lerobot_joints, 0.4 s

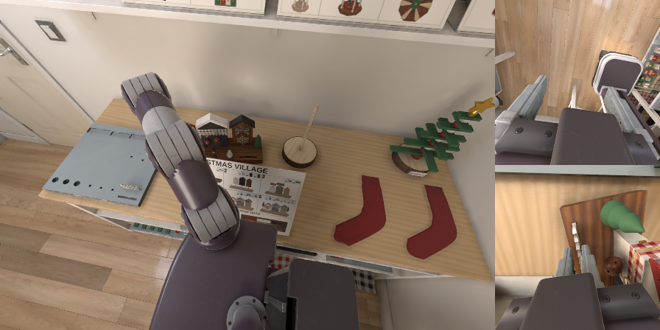R joints 48 44 29 77 -1 29 -59, 357 -519 88, 1 -2 -100, 20 -98 2, 15. L joints 48 16 28 102 0 33 -48, 300 453 208, 0 0 -100, 0 -100 0, 94. Torso joints 756. Base. Head -80 59. Camera -47 -67 836, 9 -51 -86, -98 -17 0
{"right_j1.pos": 48.0, "right_j2.pos": 43.9, "right_j3.pos": 28.6, "right_j4.pos": 77.3, "right_j5.pos": -0.6, "right_j6.pos": 29.0, "right_j7.pos": -59.1, "right_grip.pos": 16, "left_j1.pos": 47.9, "left_j2.pos": 16.4, "left_j3.pos": 28.1, "left_j4.pos": 102.5, "left_j5.pos": 0.0, "left_j6.pos": 33.1, "left_j7.pos": -47.8, "left_grip.pos": 100, "t1.pos": 755.7, "forward.pos": 0.0, "left.pos": 0.0, "turn_left.pos": 0.0, "pan.pos": -80.0, "tilt.pos": 58.9}

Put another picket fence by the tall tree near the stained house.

{"right_j1.pos": 39.4, "right_j2.pos": 43.5, "right_j3.pos": 28.7, "right_j4.pos": 77.6, "right_j5.pos": -0.5, "right_j6.pos": 29.1, "right_j7.pos": -47.4, "right_grip.pos": 36, "left_j1.pos": 47.9, "left_j2.pos": 16.4, "left_j3.pos": 28.1, "left_j4.pos": 102.5, "left_j5.pos": 0.0, "left_j6.pos": 33.1, "left_j7.pos": -47.9, "left_grip.pos": 100, "t1.pos": 755.6, "forward.pos": -0.1, "left.pos": 0.0, "turn_left.pos": 0.0, "pan.pos": -80.0, "tilt.pos": 58.9}
